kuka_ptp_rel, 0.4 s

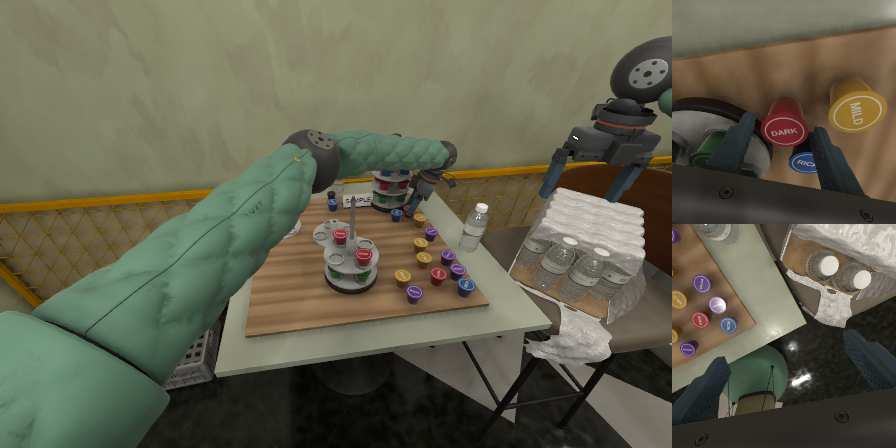R joints 101 67 -83 114 -80 104 -132, 670 -399 301, 0 0 -100, 0 -100 0, 110. L joints 95 -9 -117 41 101 -87 -48, 979 -139 49, 3 31 -95, -99 10 1, 54. Torso joints 541. Base. Camera 151 6 565, 80 12 -59, 14 -99 -1

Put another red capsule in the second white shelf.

L: PTP_REL {A1 -0.31, A2 -0.05, A3 -0.03, A4 -0.13, A5 -0.31, A6 0.20, A7 0.33}
